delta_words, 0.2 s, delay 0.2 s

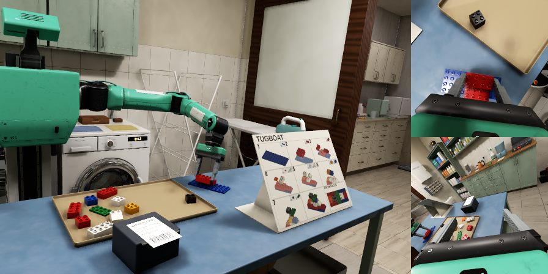R -544 203 678, 89 27 -37, -44 33 -83, 110. L 29 383 1129, -17 93 -33, -89 0 45, 63. Base. Camera 431, 2 20 98, 100 -8 0

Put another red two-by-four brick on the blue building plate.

R tipaway 0 L right 1 down 11 away 2 close 10 B500500500
